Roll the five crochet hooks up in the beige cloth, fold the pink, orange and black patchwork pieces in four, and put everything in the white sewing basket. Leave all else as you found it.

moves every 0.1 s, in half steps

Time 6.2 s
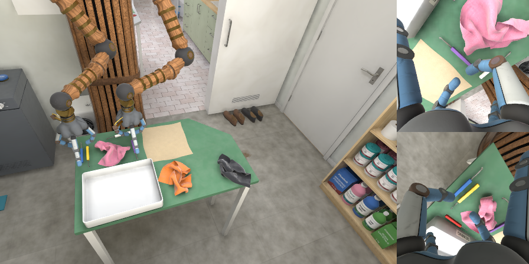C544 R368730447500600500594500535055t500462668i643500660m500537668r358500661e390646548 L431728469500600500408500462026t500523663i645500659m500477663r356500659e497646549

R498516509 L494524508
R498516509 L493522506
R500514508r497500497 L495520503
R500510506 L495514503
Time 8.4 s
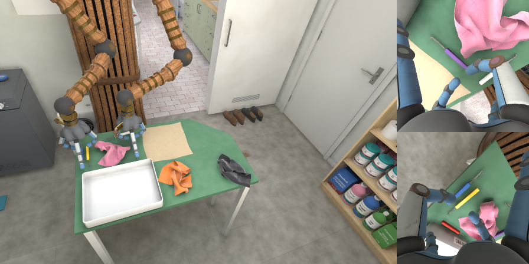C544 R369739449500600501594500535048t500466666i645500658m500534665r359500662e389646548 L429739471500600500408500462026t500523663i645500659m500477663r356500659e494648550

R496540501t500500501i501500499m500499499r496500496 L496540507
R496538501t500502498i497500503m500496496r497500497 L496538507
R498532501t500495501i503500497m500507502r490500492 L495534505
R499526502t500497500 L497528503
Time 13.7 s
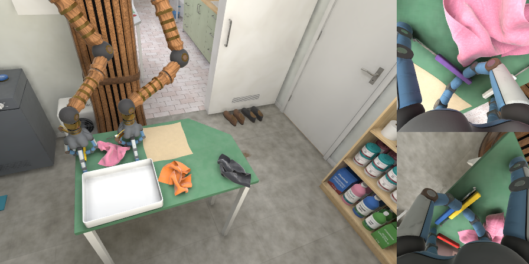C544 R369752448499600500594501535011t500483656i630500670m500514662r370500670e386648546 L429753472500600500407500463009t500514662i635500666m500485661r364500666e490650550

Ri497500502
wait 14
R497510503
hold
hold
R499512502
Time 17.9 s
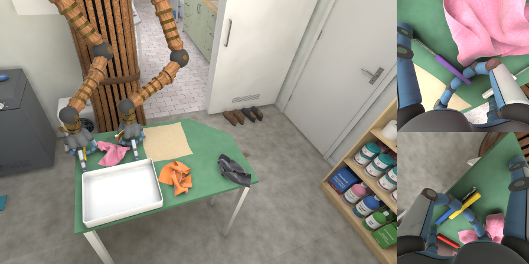C544 R369752448499600500594501535011t500483656i630500670m500514662r370500669e386648546 L429753472500600500407500463009t500514662i635500666m500485662r364500666e490650550

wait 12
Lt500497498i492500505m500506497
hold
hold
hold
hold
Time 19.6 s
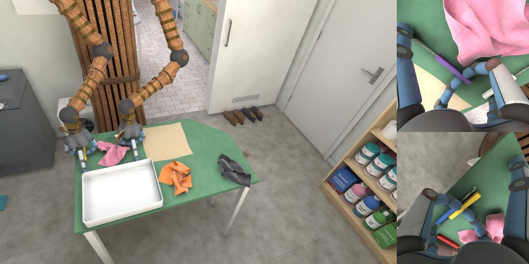C544 R369752448499600500594501535011t500483656i630500670m500514662r370500670e386648546 L429753472500600500407500463009t500514662i634500666m500485662r364500666e490650550

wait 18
R497510503i498500501 L499502502t500497499m500506496
R497508503i501500499m500499499r499500499 L499500502
R499504502t500495506i509500493m500504500r492500495 L498494501
R499498502i512500491m500507501r488500491 L498490501t500496498i492500505m500507496
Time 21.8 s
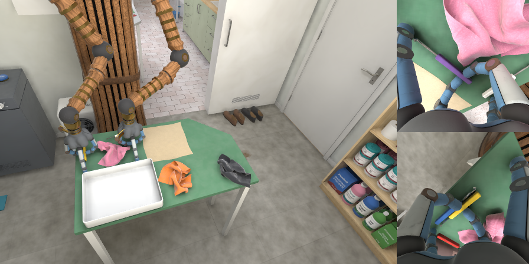C544 R369752448499600500594501535011t500483657i631500669m500514662r370500669e386648546 L429752472500600500407500463009t500514663i633500667m500485662r366500667e490650550

R497492503t500494506i513500490m500508501r487500490 L498486501t500496497i492500505
R496490501t500494506i509500493r490500492 L499482502i492500505
R496488501t500495505 L499482502i491500505
R496488501 L499484502i491500504
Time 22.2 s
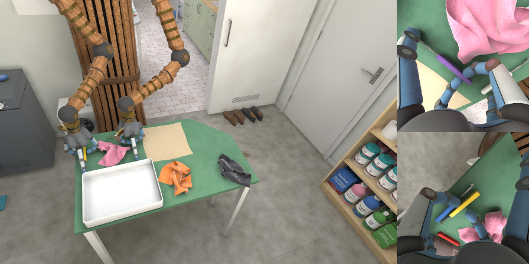C544 R368750448500600500594500535026t500477664i645500658m500522662r354500658e386648546 L429749472500600500407500463009t500514663i623500673m499486662r370500671e491650551

R499490502t500499500 L499488502i492500504
R499494502t500501498 L498492501
Rt500502498
Rm500499500
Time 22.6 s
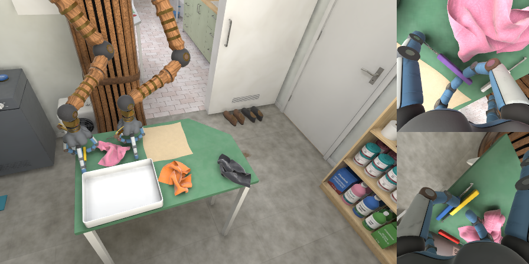C544 R368748449500600500594500535026t500477663i646500658m500523663r354500657e386648547 L429747472500600500407500463009t500514663i616500677m499486662r371500671e492650551

hold
hold
Rt500494500m500506500 L499496502
R498498499t500491500m500509500 L499490502
R497498497 L501482504
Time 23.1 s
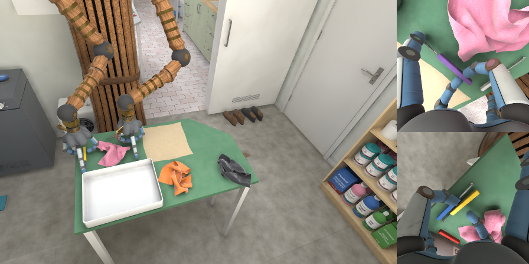C544 R368748448500600500594500535033t500473663i646500658m500526662r354500657e386648547 L429746472500600500407500463009t500514663i616500677m499486662r371500671e492649551

R499500496t500496500 L503476503e514492496
R499500496 L502470501e512494497
R498498494 L501468502e497504511
R498498494 L501468504e485512523
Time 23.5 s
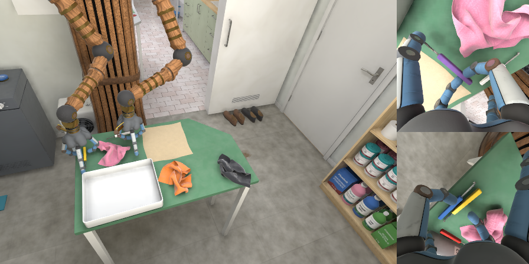C544 R368748447500600500594500535042t500469663i646500658m500531663r354500657e386648545 L430740472500600500407500463009t500514663i616500677m499486662r371500671e494649552

R497498495 L501470504e490508515
R497498497 L503470503
R497498497 L502474501
R499500496 L502480501
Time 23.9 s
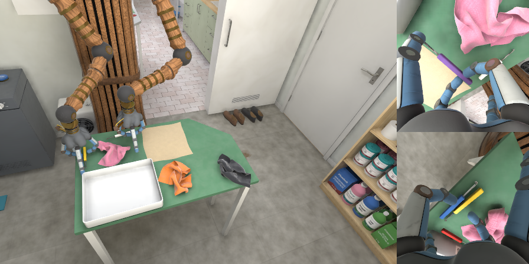C544 R368748446500600500594500535042t500469663i646500658m500531663r354500658e385648544 L430733473500600500407499463009t500514663i616500677m499486662r371500671e493649555

L501488502
L499494502
R498498501
L498498501
hold
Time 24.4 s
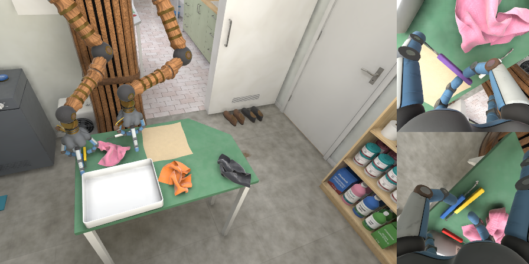C544 R368748445500600500594500535042t500469663i646500658m500531663r354500658e385649544 L431732473500600500407500463009t500514663i616500677m499486662r371500671e494649555

Rt500498500m500502500 Lm502506495
L503500503499504498500
Rr498500498 L508500508499510498500
R496500501r500500499 L518498512500520500500
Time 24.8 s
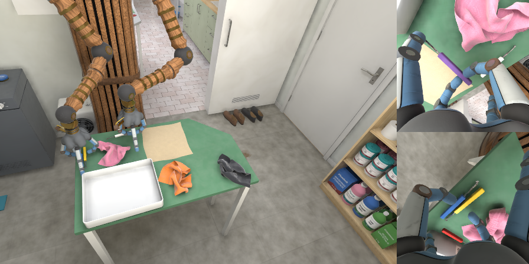C544 R368748445500600500594500535046t500467663i646500658m500533663r354500658e385649544 L432732473501600500406500466009t500514662i616500677m500486662r371500671e495649555

R496502501500498500500r498500498 L525498514501526502500
R496502501r501500500 L529498517500530500500
R496500501500498500500r500500501 L530500519500532500500
R494500502 L532500518500534500500m500506496e549468491
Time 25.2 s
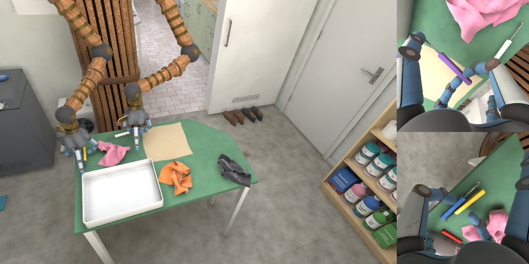C544 R368748445500600500593500536046t500467663i646500658m500533663r354500657e385649544 L438732477500600499401500488009t500514662i616500677m501486662r371500671e504643555

R496502501 L532498518500534500500e547466491
R496504501 L532498518502532499500e544466492
L531498516502532499500
R497502503 L531498516500534500500
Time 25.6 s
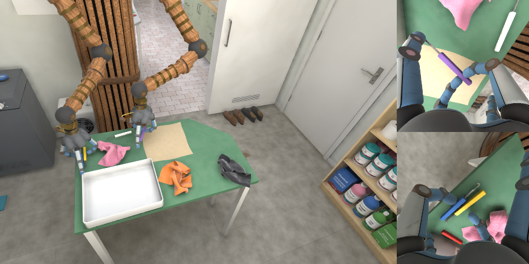C544 R367749445500600500593500536046t500467663i646500658m500533663r354500658e384649544 L445732480500600500401501513009t500514662i616500677m500486662r371500671e514636553

R499502502 L530498519500532500500
R499504502 L530498519500532500500
R498504501 L532498518502532499500
L531498516502532501500
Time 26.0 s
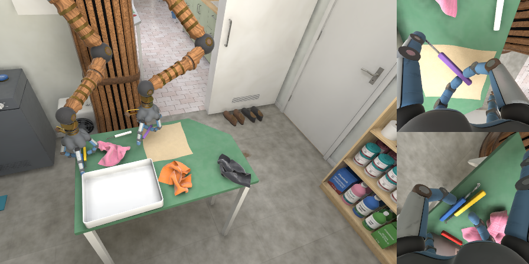C544 R367750445500600500593500536046t500467663i646500658m500533663r354500658e384649544 L453732484500600499407501538009t500514662i616500677m500486662r371500671e523628553

R498502501 L529500517501534502500e534458489
R497504503 L532500518500534500500e534458489
R497504503 L532498518500532500500e530460490
R498502501 L530498519500532500500
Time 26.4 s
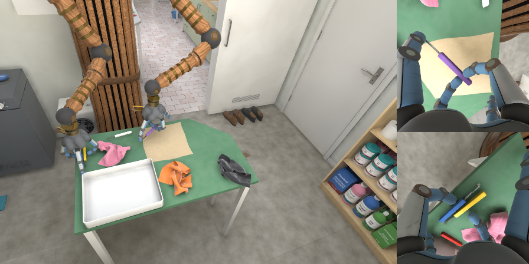C544 R367751445500600500593500536046t500467663i646500658m500533663r354500658e384649544 L461732488500600500422500562009t500514662i616500677m500486662r371500671e530619552

R498502501 L530502519500532500500
R496504501 L532510520502532499500
L533514522502532499500t500495497m499506497
R498502501 L533518522500534500500
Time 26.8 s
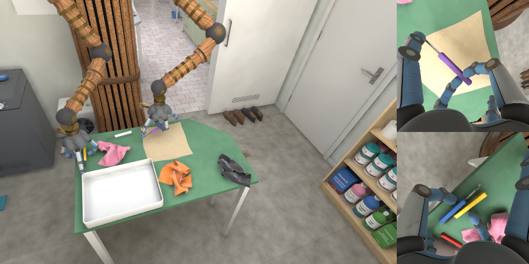C544 R367751445500600500593500536046t500467663i646500658m500533663r354500658e384649543 L468735493500600500440500580009t500514662i616500677m500485662r371500671e536612551

R498502501 L533520524500534500500e518468489
R498504501 L532522525500532500500e517468485
L531522523500530500500e512476491
R499502502 L526522518500524500500e505498511
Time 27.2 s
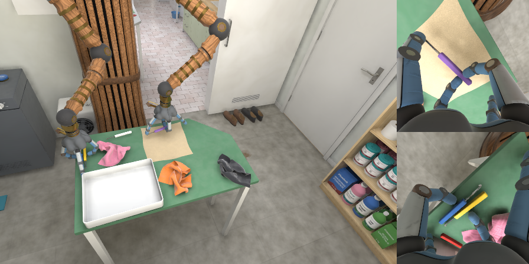C544 R367752445500600500593500536046t500467663i646500658m500533663r354500658e383650543 L476740498500600500461500592009t500513663i616500677m500485663r371500671e539606549

R499502502 L518522514500518500500e499516525
R499504502 L507522511e493520519
L502522506499502498500
R496504501 L496524501
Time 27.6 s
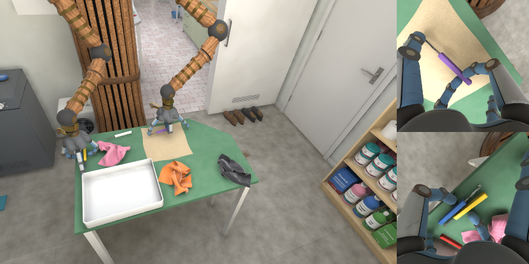C544 R367753445500600500593500536046t500467663i646500658m500533663r354500658e383650543 L478745499500600500467500594009t500513662i616500677m500485663r371500671e538609553

L496522499
R498502501 L498514501
L499508502500500500500
L499504502
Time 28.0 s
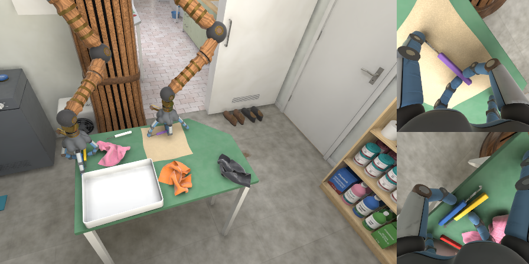C544 R367753445500600500593500536046t500467662i646500658m500533662r354500658e383650543 L478749499500600500467500594009t500513663i616500677m500485663r371500671e537611553

hold
Rm501500501
hold
Rt500502501m501498501 Lt500497498m500505497
Rt500507500m500493500 Lt500499499i499500500m500502499
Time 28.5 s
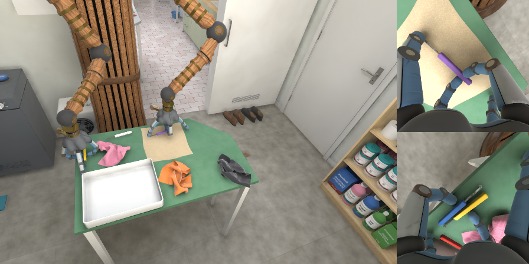C544 R367753445500600500593500536043t500468663i646500658m500531663r354500658e383650543 L478749499499600499466500594009t500514663i616500677m500485663r371500671e537611553

Rt500511500m500488500 Lt500501500i500499500m500499500
Rt500511500m500488500 Lt500501500i500500501
Rt500501499m500498499 Lt500502500i500500501m500498500
Rt500503498i495500504m500496497r505500504 Lt500502499i499500500m500498499
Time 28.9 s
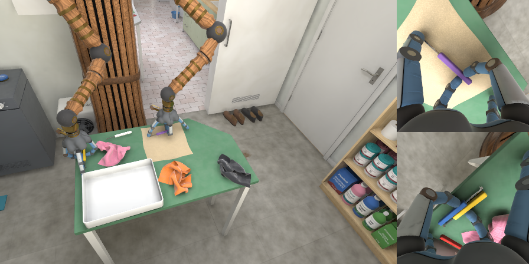C544 R367753445500600500593500536025t500477662i646500658m500522662r354500658e383650543 L478749499499600500467500594013t500516663i618500677m500483663r371500671e537611553

Rt500504497i492500506m500494496r507500506 Lt500506499i503500498m500494499r497500498
Ri492500506m500494497r508500506 Lt500507500i511500494m500494500r492500494
Ri492500506r508500506 L498500501i525500484r488500491
Ri492500506m500495497r508500506 Li518500489
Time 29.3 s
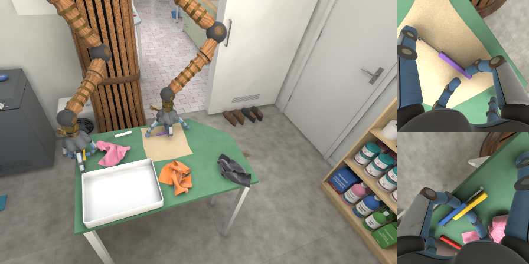C544 R367753445500600500593500536022t500479662i638500664m500521661r362500664e383650543 L478749499500600500467500594026t500523663i633500667m500478663r364500666e536612553

Ri492500506r508500506 Li517500487r491500493
Ri492500505r508500506
Ri492500505r508500505 Li506500495r495500495
Ri492500505r508500505
Ri492500505r508500505 Lr495500496
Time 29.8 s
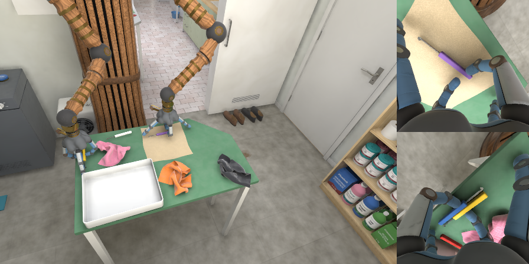C544 R367753445500600500593500536022t500479662i635500666m500521661r365500666e383650543 L478749499500600500467500594026t500523663i646500658m500477663r359500662e536612553

Ri492500505r508500505 Lr497500497
Rr508500505 Lr497500497
Ri492500505 Lr495500496
Ri492500505r508500505 Lr497500497
Rr508500505
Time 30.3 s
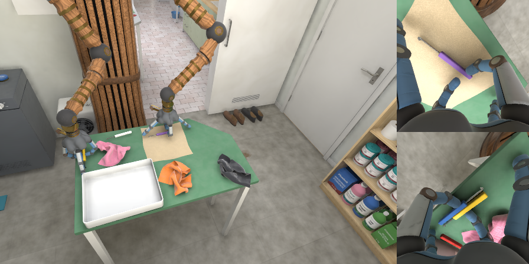C544 R367753445500600500593500536022t500479662i634500666m500521661r366500666e383650543 L478749499500600500467500594026t500523663i646500658m500477663r358500662e536612553

Ri492500505 Lr495500496
Rr508500505 Lr495500496
hold
Lr497500497
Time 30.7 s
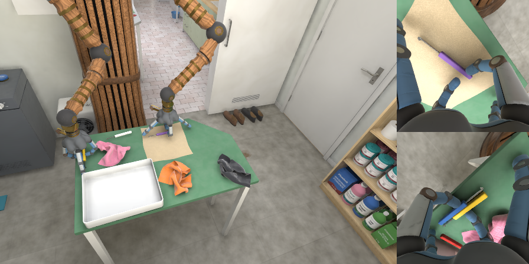C544 R367753445500600500593500536022t500479662i634500666m500521661r366500667e383650543 L478749499500600500467500594026t500523663i646500658m500477663r355500659e536612553

Rr508500505
hold
hold
hold
hold
hold
Ri492500505
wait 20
L496500501
L496502501
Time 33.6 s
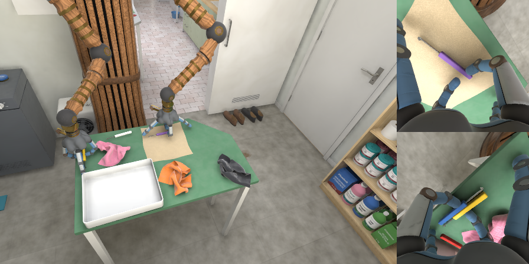C544 R367753445500600500593500536022t500479662i634500666m500521661r366500667e383650543 L478749499500600500467500594026t500523663i646500658m500477663r354500658e536612553

L498502501
L499502502
L499502502
L498502501
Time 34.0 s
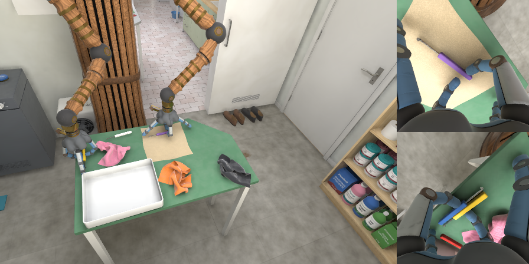C544 R367753445500600500593500536022t500479662i634500666m500521661r366500667e383650543 L478750499500600500467500594026t500523663i646500658m500477663r354500658e536612553

hold
Rr508500505 L498502501
hold
L498502501
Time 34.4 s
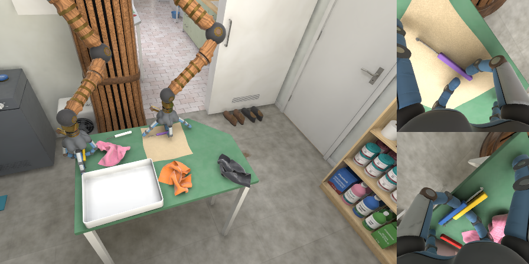C544 R367753445500600500593500536022t500479662i634500666m500521661r366500667e383650543 L478751499500600500467500594026t500523663i646500658m500477663r354500658e536613553

hold
hold
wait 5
L498494501
L498490501
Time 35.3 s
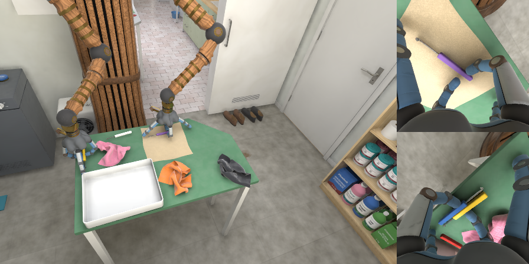C544 R367753445500600500593500536022t500479662i634500666m500521661r366500667e383650543 L478751499500600500467500594026t500523663i646500658m500477663r354500658e536613553

R499500502 L499482502
R499498502 L497474503
R497496503i492500505r508500505 L497470503
R496494501i492500505r508500505 L501468502
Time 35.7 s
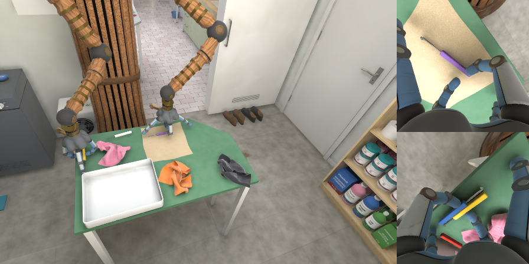C544 R367752445500600500593500536022t500479662i630500669m500521661r370500669e383650543 L478746499500600500467500594026t500523663i646500658m500477663r354500658e538610554

R498494501i492500505r508500505 L508464506
R498494501i492500504r509500505 L516460512e522464506
R496492501i492500504r509500504 L526456518
R496492501i493500504r508500504 L533454522e526468541
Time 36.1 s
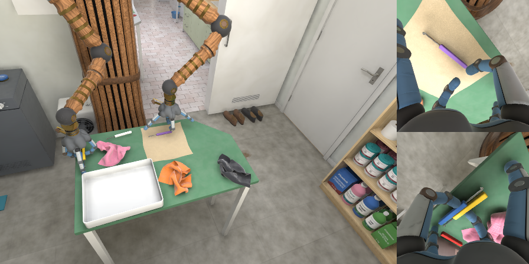C544 R367751445500600500593500536022t500479662i623500673m500521661r377500673e384649543 L481739501500600500467500594026t500523663i646500658m500477663r354500658e542603556

R499492502i495500503r506500503 L535452524e523478562
R499490502i496500502 L536452526e522470552
R497490503 L540456524
R496492501 L542462524500498500500
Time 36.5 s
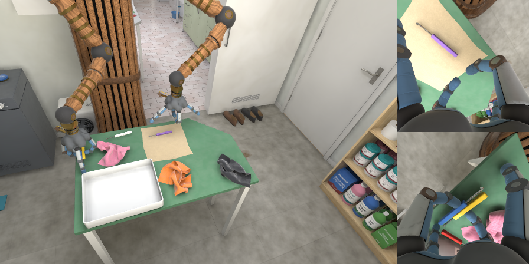C544 R367749446500600500593500536022t500479662i616500677m500521661r384500677e384649544 L490727506500600499467501594026t500523663i646500658m500477663r354500658e548596568

R498492499 L549472526500494500500e511478563
R498492499 L557480528500492500500e504490578
R499490502 L562488531500492500500e503490572
R499490502 L567492532500490500500e495498574
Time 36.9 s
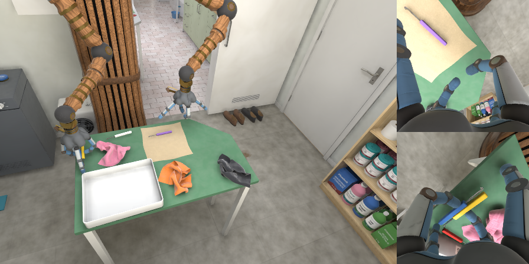C544 R367747445500600500593500536022t500479662i615500677m500521661r384500677e385649544 L503723512500600499462500592026t500523663i646500658m500477663r354500658e550591583

R498492501 L569494531500488500500e495492568
R498492501 L567494532501488498500e500480548
R496492501 L564494528501490498500
R498494501 L556494524500492500500
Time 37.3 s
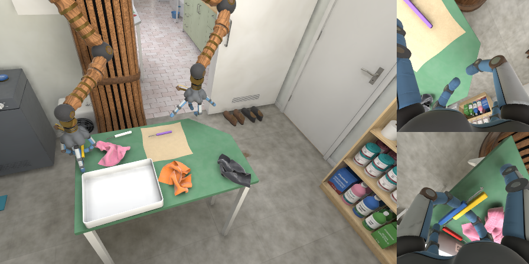C544 R367745445500600500593500536022t500479662i615500677m500521661r384500677e385649544 L516722518500600500455500589026t500523663i646500658m500477663r354500658e549588595

R498496501 L543494520500494500500
R499496502 L526494514499496498500
L510496508
R496498501 L499498504500498500500
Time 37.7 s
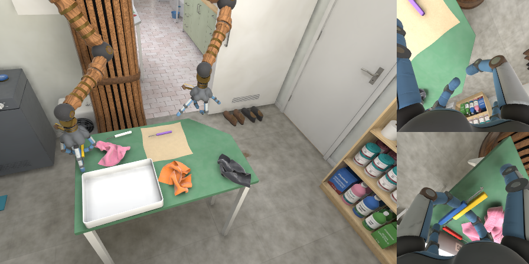C544 R367745445500600500593500536022t500479662i615500677m500521661r384500677e385648544 L525721522500600500451500587026t500523663i646500658m500477663r354500658e549585599

hold
hold
hold
hold
L498498501
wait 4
